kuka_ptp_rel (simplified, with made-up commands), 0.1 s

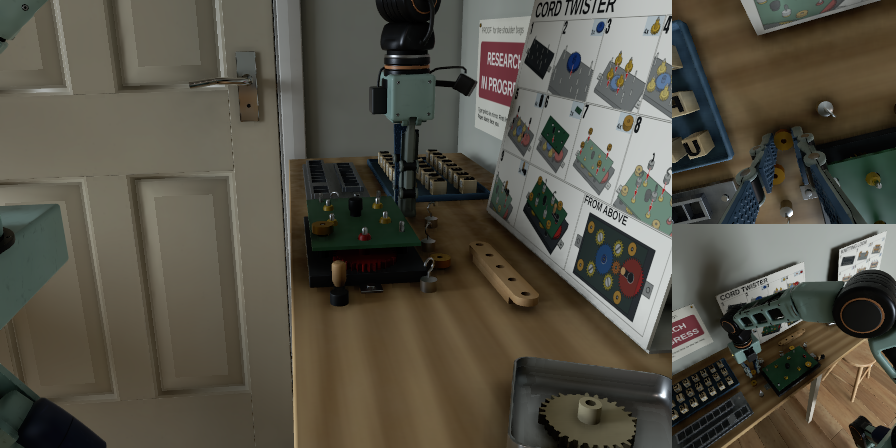R joints -18 42 9 79 -7 60 28, 564 236 25, -1 0 -100, 1 -100 0, 22. Torso joints 282. Base. Camera 401 -610 261, 7 95 -30, 100 -8 -2

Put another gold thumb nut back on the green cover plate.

PTP_REL {A1 0.03, A2 -0.85, A3 0.07, A4 -0.46, A5 0.15, A6 1.27, A7 -0.09}
GRIP(0.4)
